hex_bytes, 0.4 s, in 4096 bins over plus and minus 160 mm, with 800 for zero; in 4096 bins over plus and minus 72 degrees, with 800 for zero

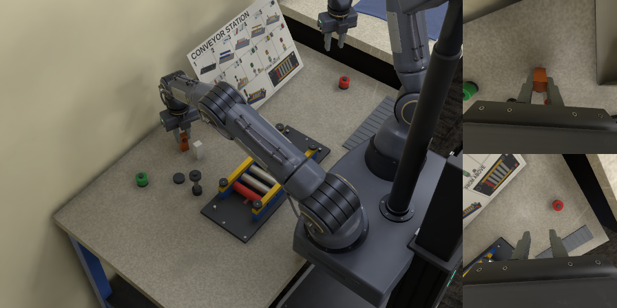R 283 1230 1448, 0 100 0, 96 0 28, 34. L -197 1387 1215, 0 100 0, 88 0 47, 23. Base. Camera 1447, -3 77 64, 100 3 0

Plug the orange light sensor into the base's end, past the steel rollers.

800800800800800800B177EC8225AF7FD802832FFF800800800
